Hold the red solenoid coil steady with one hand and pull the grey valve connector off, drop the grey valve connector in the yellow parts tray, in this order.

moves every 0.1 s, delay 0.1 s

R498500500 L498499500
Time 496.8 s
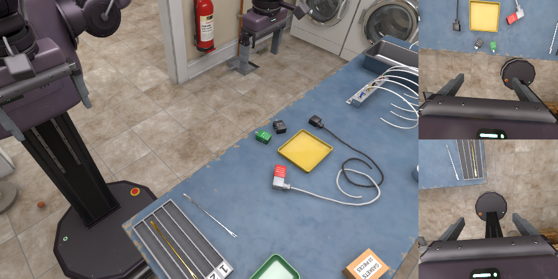C549 R430586339500600500425500434110e367516297 L531602410500600500425500434110e475528458

R498501500 L498501500
R498506500e502507501 L498506500e501507498
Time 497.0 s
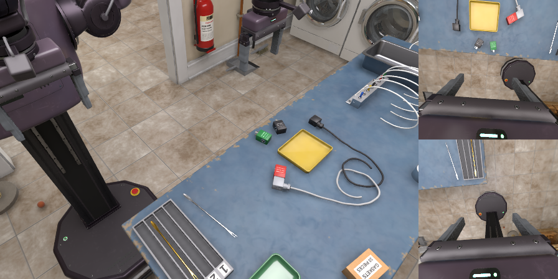C549 R430586339500600500425500434110e367517297 L531603410500600500425500434110e475528458

R498513500e501514501 L498512500e501514498
R499518500e501519501 L499517501e501519498
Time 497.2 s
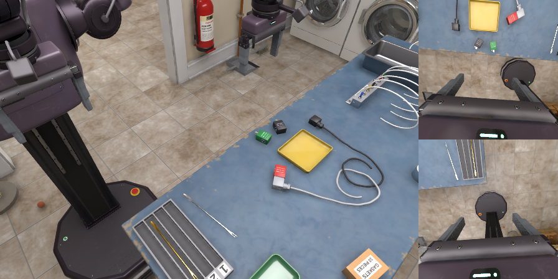C549 R430589339500600500425500434110e367520297 L531606410500600500425500434110e475531458

R499523500e502522500 L499522501e502522499
R498526501e503524498 L498526500e503524500
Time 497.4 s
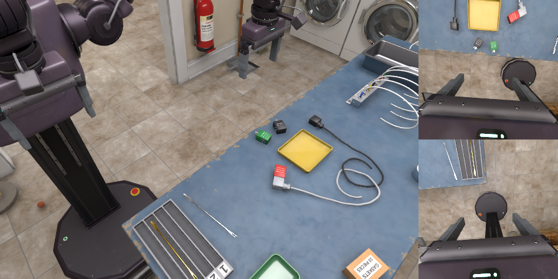C549 R430594339500600500425500434110e368525297 L531611410500600500425500434110e475536458

R498523500e502522499 L498522500e502522499
R498521500e501521500 L498520500e502521499
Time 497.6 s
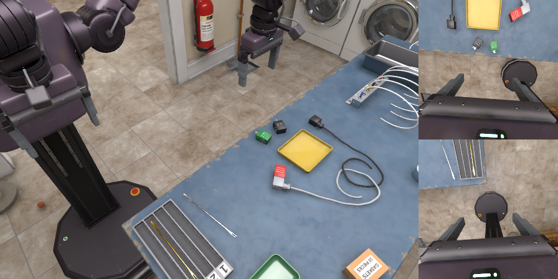C549 R430600339500600500425500434110e368530296 L531617410500600500425500434110e475541459

R498520500e501521500 L498520500e501520499
R498520501e502520501 L498520500e501520498
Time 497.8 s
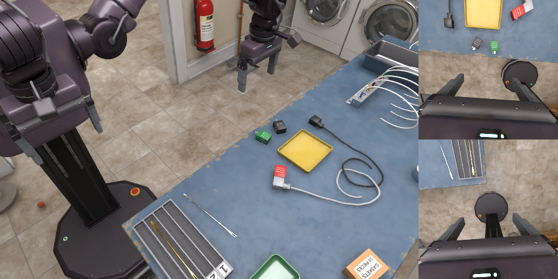C549 R430605339500600500425500434110e368534296 L531621410500600500425500434110e475546459

R499519501e501520501 L499519501e501520498
R499518500e501520501 L499518501e501520498
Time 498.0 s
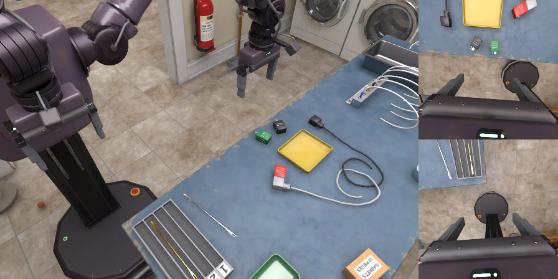C549 R430609339500600500425500434110e368539296 L531626410500600500425500434110e475550459

R499519500e501520501 L498518500e501520498
R498520500e501521500 L498519500e502521499
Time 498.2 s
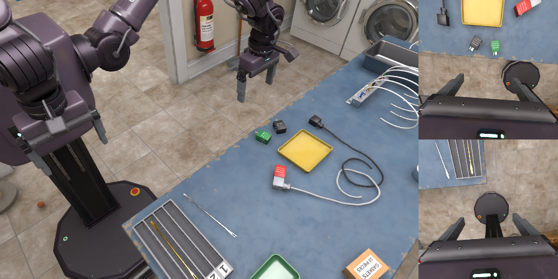C549 R430613339500600500425500434110e368543296 L531630410500600500425500434110e475555459

R498520500e501521500 L498519500e502521499
R498519500e501520501 L499518500e501520498
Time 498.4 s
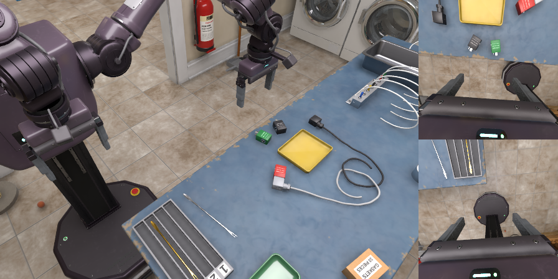C549 R430618339500600500425500434110e368548296 L531635410500600500425500434110e475560459

R498515500e500518503 L499515500e500518497
R498509500e500513503 L498509500e499513497
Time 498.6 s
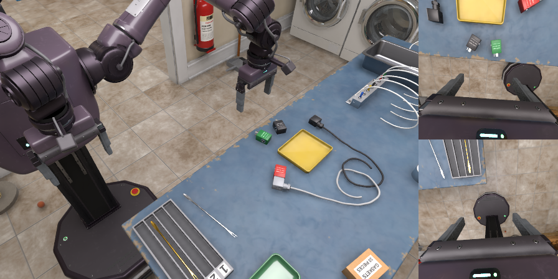C549 R430622339500600500425500434110e367552297 L531639410500600500425500434110e475564458

L498503500
hold
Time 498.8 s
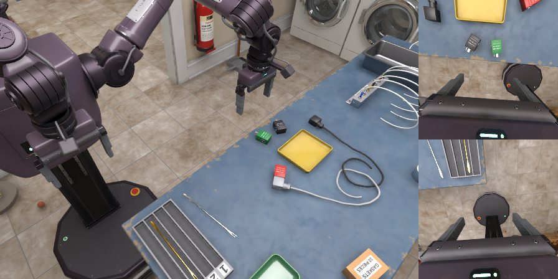C549 R430623339500600500425500434110e367554297 L531639410500600500425500434110e475565458

R499500500
R499501500
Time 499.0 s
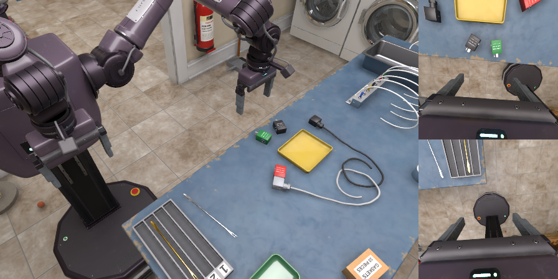C549 R430623339500600500425500434110e367553297 L531639410500600500425500434110e475565458

hold
R500501500500500499497
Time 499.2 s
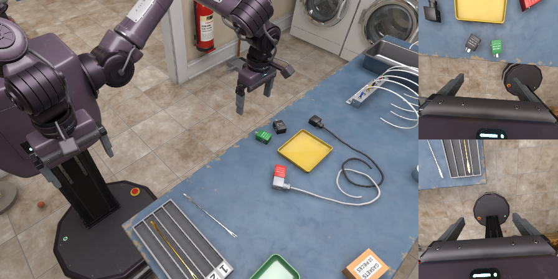C549 R430623339500600500425500434110e367553297 L531640410500600500425500434110e475565458

R508502501502501497500e499499501 L500500496499502499500
R518503501504502494491e497498501 L501501491497505499494e500496495
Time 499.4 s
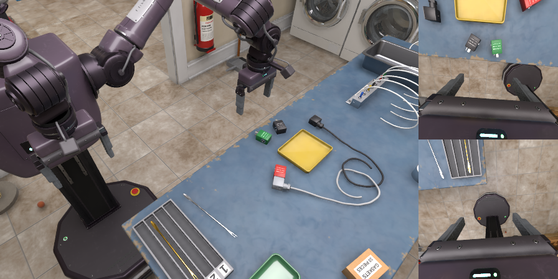C549 R431623339502600501424502435110e367553297 L532640409500600499424500435110e475565458

R528504501506504491500e498500499 L502502487496507499500e499492492
R535505501508505489485e500503496 L504502483496509499488e500492491
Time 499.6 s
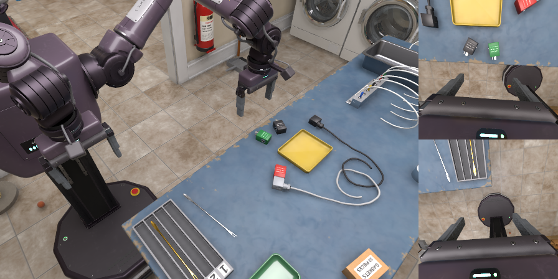C549 R438624339508600505423510437101e366553297 L532640406501600496421498439110e475563457

R541506502509505487500e505510490 L505504480495511499500e502493490
R544506502510505485494e509518486 L506504478493512498483e502495491
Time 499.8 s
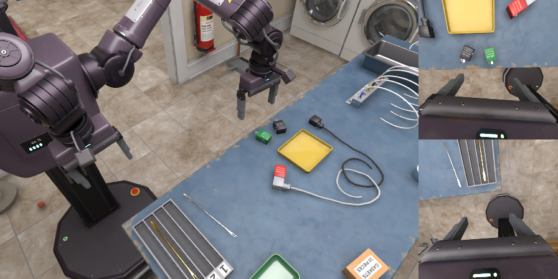C549 R447626340518598511422521441095e367555295 L534641402501600493416497446102e475562454

R544506502510505485500 L506504477493512498500
R543505502510505485493 L505503477493513498495
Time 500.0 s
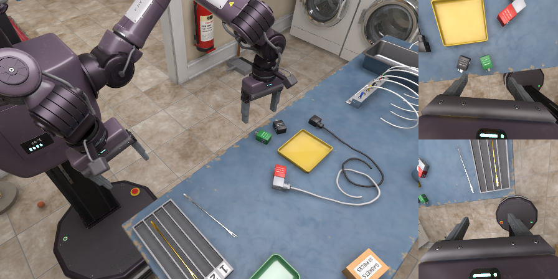C549 R457627340529594518423534446089e369559292 L535642396501599488411495455093e476561453

R543504502510505485500 L505504477493513498500
R542504501510506485494 L505504477493512498494
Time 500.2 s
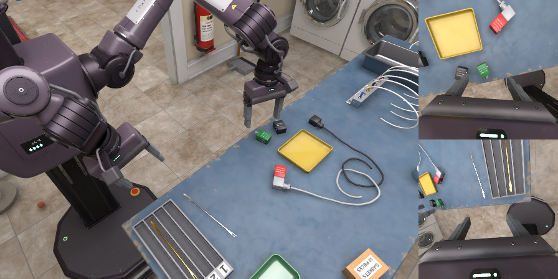C549 R467628340539589523425546452082e372564289 L537643391501598482407494464088e477563452

R542504501510506485500 L505504477493512499500
R542504501511506485494 L505503478493513499495
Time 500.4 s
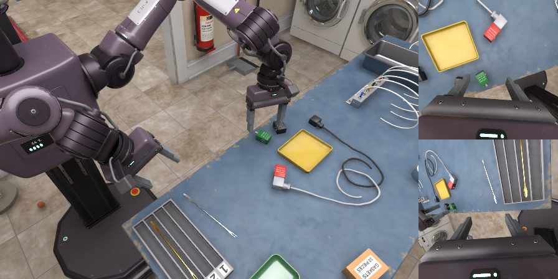C549 R477629341550582528429557459076e374569286 L538644386499597477404493474082e480564451

R542504501511505485500 L505503478493513498500
R541504501510505485494 L505503477493512498494
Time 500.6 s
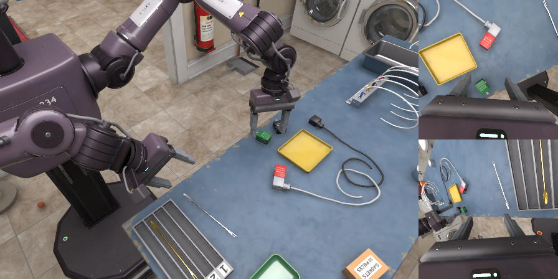C549 R486630341559574532434567467070e377575284 L540645381498596472402493484077e481565449

R541503501510506485500 L504503477493512498500
R541503501510506485494 L504504478493513498495
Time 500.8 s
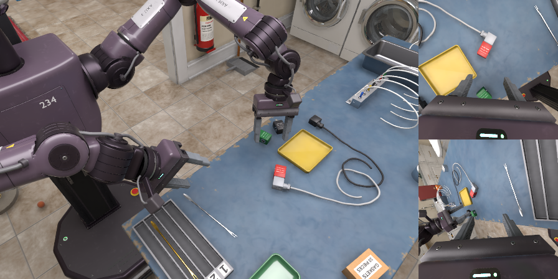C549 R496631341568564534441576475064e380581283 L541646376496595468400494494071e483566448

R542503500510505485500 L505504478493513498500
R542503500510505485493 L505503477493512498495
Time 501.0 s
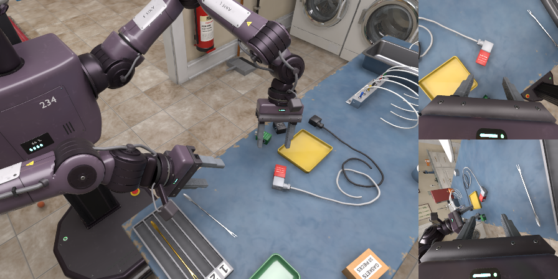C549 R505632341576554536448584483058e384587283 L542648371494593463400495504066e486567445

R542503500510506486500e522526508 L504503478494512499500
R541503500510506486495e524516514 L504502480494511499496
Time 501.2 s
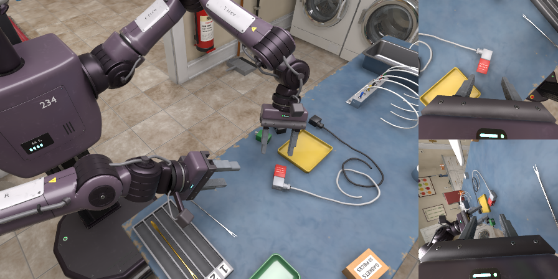C549 R515633340583543536457590492051e388593284 L544649366491591460401496514061e488568442

R538502500509505487500e524512517 L503502482494510498500
R531502500507504489500e523510518 L502502486495508498500
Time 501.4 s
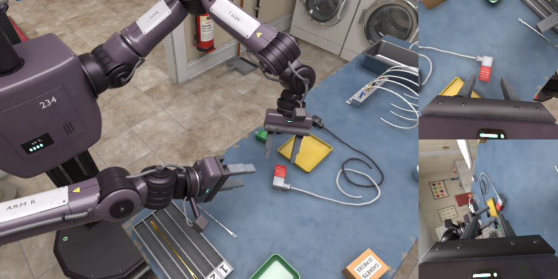C549 R524634340588532535465594500046e393595288 L545649361488589457402498522057e489569440

R522501500505503491500e517508515 L501500490497505499500
R513500500503502494500e512510510 L500499494498503500500
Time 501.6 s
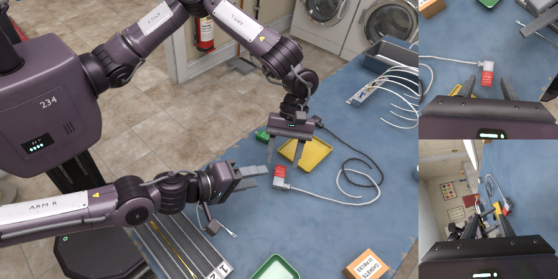C549 R530634340590525535472596504046e397596291 L545650359487588455403499526057e490570438

R505499500502501497500e507506506 L499499497
R500498500501500499497e503502503
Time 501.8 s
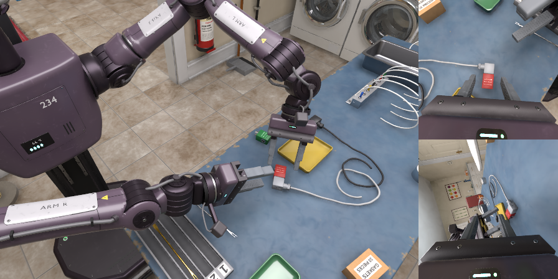C549 R531634340591523534474596506046e398597292 L546650358486588455404499527057e491570437

R498499501500500500497
R498499500500500500497
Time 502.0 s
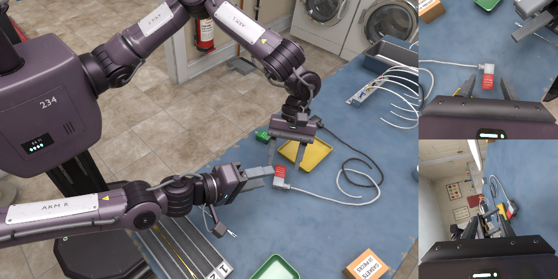C549 R531634340591523534474596506046e398597292 L546650358486588455404499527057e491570437

R498500500500500500497
hold
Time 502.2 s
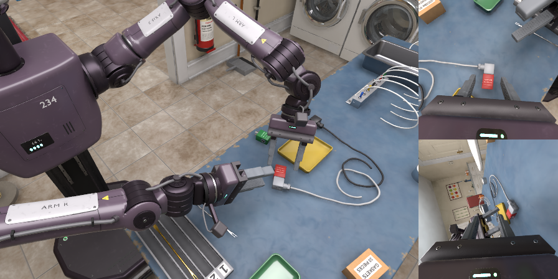C549 R531634340591523534474596506043e398597292 L546650358486588455404499527057e491570437

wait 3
R499498501
R498498501 L497498500
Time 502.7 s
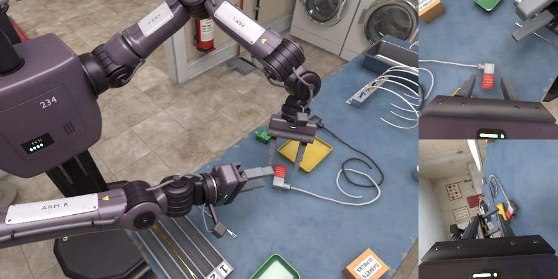C549 R531634340591523534474596506043e398597292 L546650358486588455404499527057e491570437

hold
R498498500 L497498501
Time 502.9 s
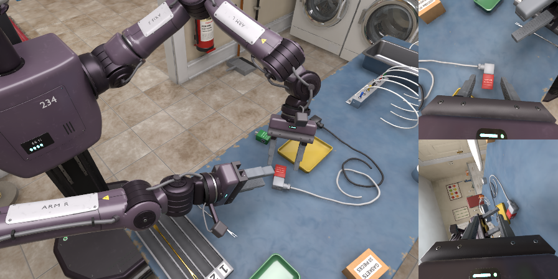C549 R531634340591523534474596506043e398597292 L545650358486588455404499527057e491570438

hold
hold
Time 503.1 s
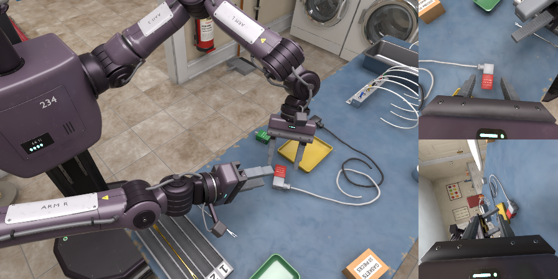C549 R531634340591523534474596506043e398597292 L545650358486588455404499527057e490570438

L499506500500501500496
L499512501500501500493
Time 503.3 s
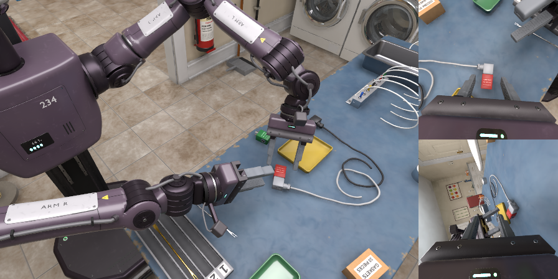C549 R531634340591523534474596506043e398597292 L545650358486588454404499527057e491570438

L499516501
L498517501
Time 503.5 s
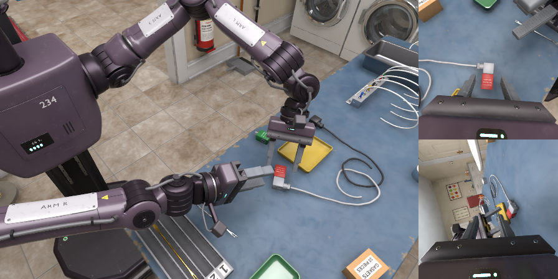C549 R531634340591523534474596506043e398597292 L545653358486588455404499528057e492572437

L498515501500500499495
L498510501
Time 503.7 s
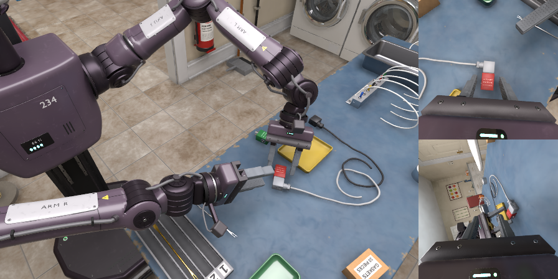C549 R531634340591523534474596506043e398597292 L545658359486588455404499528048e492573438

L498504500
L498500500500501500500
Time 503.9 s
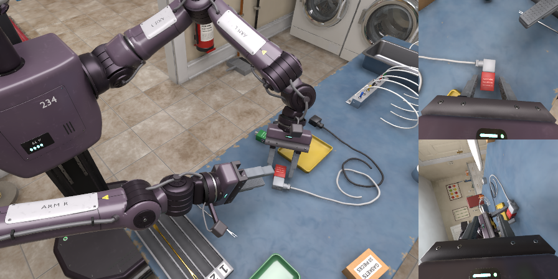C549 R531634340591523534474596506043e398597292 L545660359486588455404499528048e493574438

R498499500
L499499500500500500460
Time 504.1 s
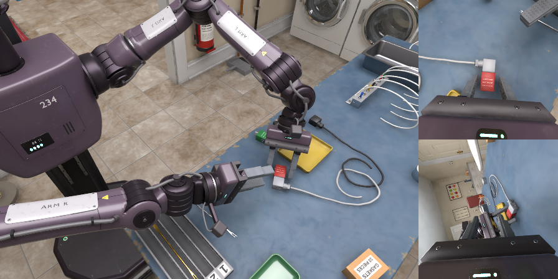C549 R531634340591523534474596506043e398597292 L545660359486588455404499529048e493574437

L499499500500499500460
L499498501500500500466
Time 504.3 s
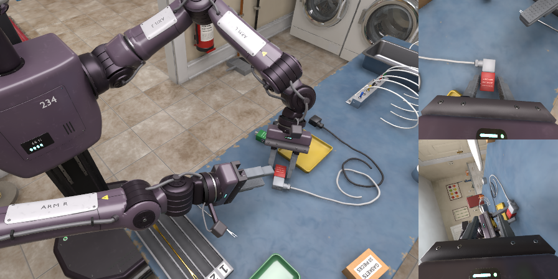C549 R531634340591523534474596506043e398597292 L545660359486588455404499529030e493574437

hold
L498497500
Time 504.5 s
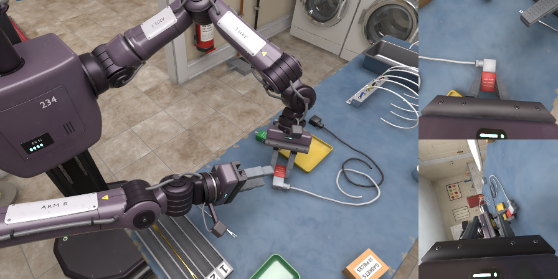C549 R531634340591523534474596506043e398597292 L545660359486588455404499529030e493574437

L498489499
L498478499500499501500
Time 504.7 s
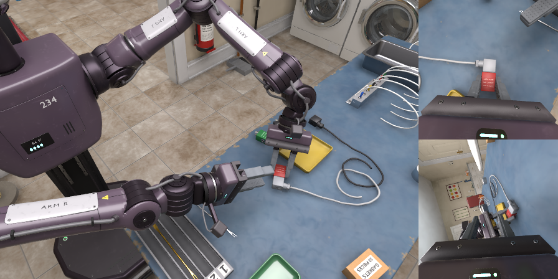C549 R531634340591523534474596506043e398597292 L545659359485588455404499529030e493573437

L495467495502497506500
L493461490503496511500
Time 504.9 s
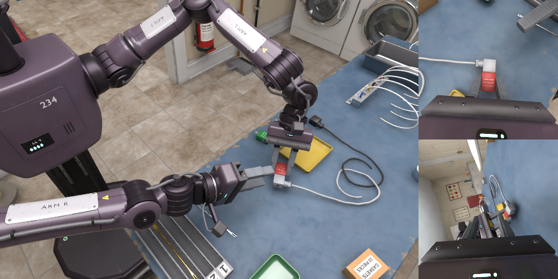C549 R531634340591523534474596506043e398597292 L545654358484588455404497527030e492571436

L492463488503496513500
L492469488503495513500
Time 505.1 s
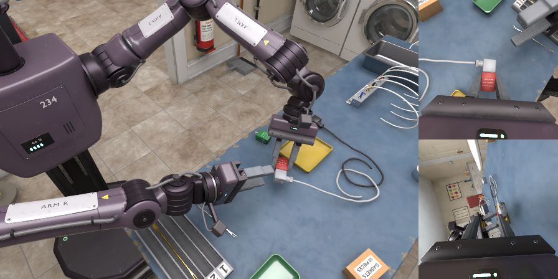C549 R531634340591523534474596506043e398597292 L544645356478587457404487524030e491568431

L494477491503496510500
L496485495502498506500
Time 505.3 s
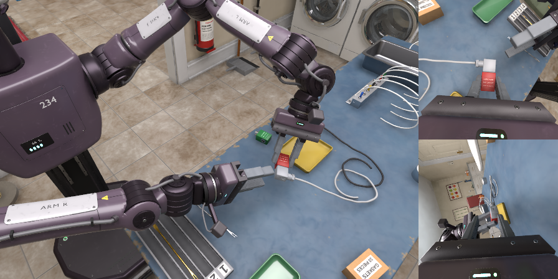C549 R531634340591523534474596506043e398597292 L542639353471586458405478520030e491567426

L497492498
L498496500500500501500
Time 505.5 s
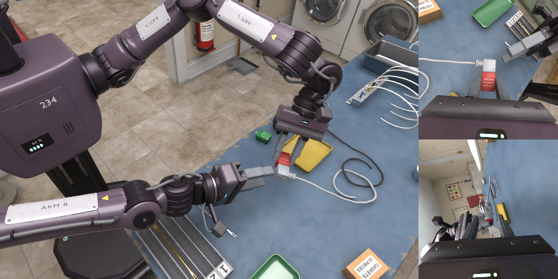C549 R531634340591523534474596506043e398597292 L542637352468586459405474519030e491566425

hold
hold
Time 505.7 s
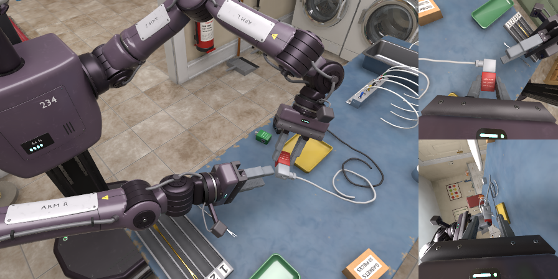C549 R531634340591523534474596506043e398597292 L542636352468585459405473519030e491566424

R505501502 L498499500
R512502505500500499497
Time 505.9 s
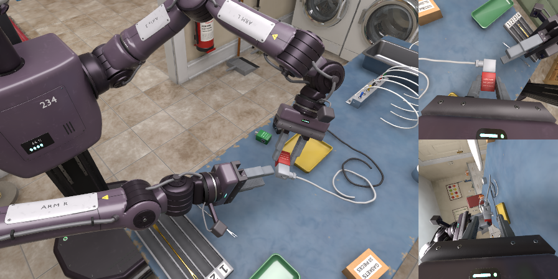C549 R531634340591523534474596506043e399598293 L542636352468585459405473519030e491566424

R517503508
R518504509
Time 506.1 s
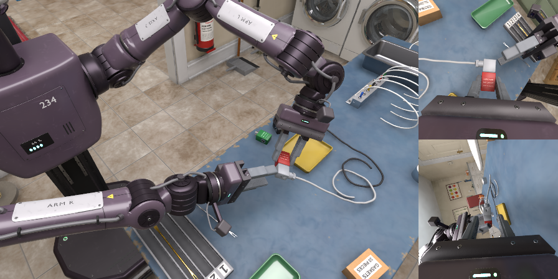C549 R535635342591522534474596506043e402600296 L542636352468585459405473519030e491566424

R515503507
R510501504
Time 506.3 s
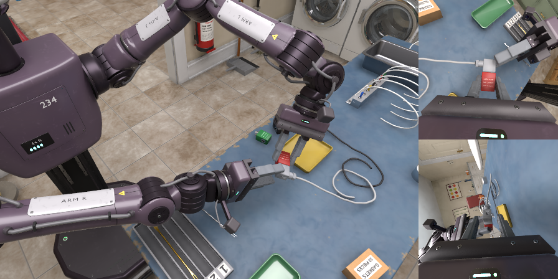C549 R540636344591522535474596506040e405601300 L542636352468585459405473519030e491566424

R503499502
R499499501
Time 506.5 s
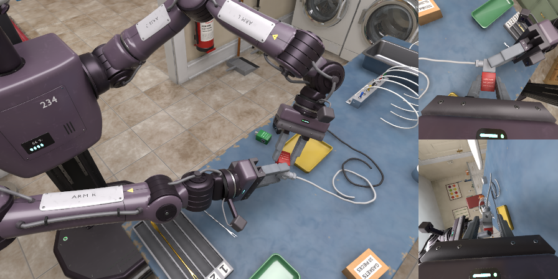C549 R542636344591522535474596506040e406602301 L542636352468585459405473519030e491566424

hold
R498499500500500500460
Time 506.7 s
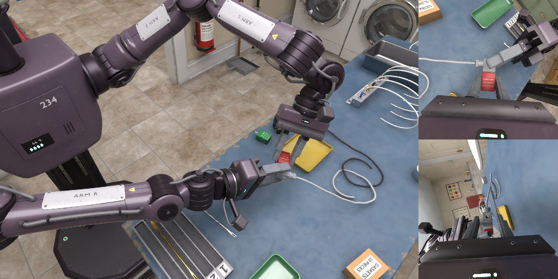C549 R542636344591522534474597506040e406602301 L542636352468585459405473519030e491566424

hold
hold
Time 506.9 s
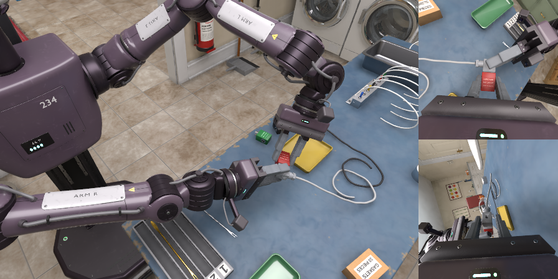C549 R542636344591522535475597506021e406602301 L542637352468585459405473519030e491566424

hold
R498500499
